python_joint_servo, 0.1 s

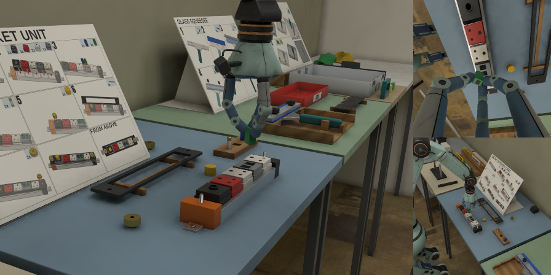R joints 16 9 120 3 42 24, 357 -109 919, -2 -1 -100, 74 -67 -1, 11, tips 0 -23 146, 7 5 146, -6 5 146. Torso joints 220. Base. Camera 28 750 1145, 42 -87 -26, -89 -45 6
arm.servo_j([0.280, 0.160, 2.096, 0.054, 0.736, 0.419])
arm.gripper.move(0.011)
arm.move_thumb(0.000, -0.023, 0.146)
arm.move_index(0.007, 0.005, 0.146)
arm.move_middle(-0.006, 0.005, 0.146)
torso.move(0.220)
base.move(0.000, 0.000, 0.000)

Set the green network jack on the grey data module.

arm.servo_j([0.314, 0.180, 2.072, 0.059, 0.741, 0.619])
arm.gripper.move(0.000)
arm.move_thumb(0.000, -0.014, 0.142)
arm.move_index(0.001, -0.002, 0.141)
arm.move_middle(-0.001, -0.001, 0.142)
